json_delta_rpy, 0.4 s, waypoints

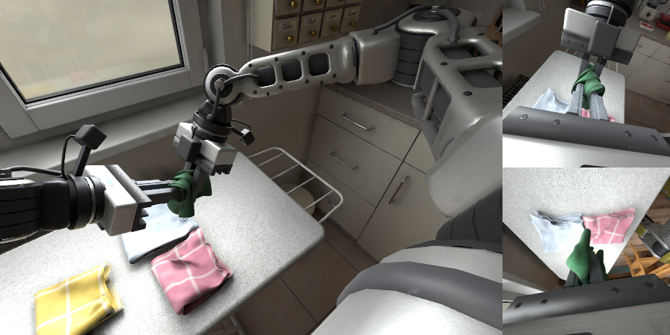R 416 -134 1008, -7 53 -85, -99 -16 -2, 11. L 412 -110 1039, 12 -84 -53, -99 -15 2, 13. Base. Head -37 43. Camera 106 -50 1353, 58 -44 -68, -60 -80 0

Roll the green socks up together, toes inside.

{"right": {"position": {"x": 0.0, "y": -0.3, "z": 0.0}, "grip": 0.05}, "left": {"position": {"x": -0.8, "y": 14.4, "z": 9.2}, "rotation": {"roll": 0.0, "pitch": 0.2, "yaw": -0.1}}}
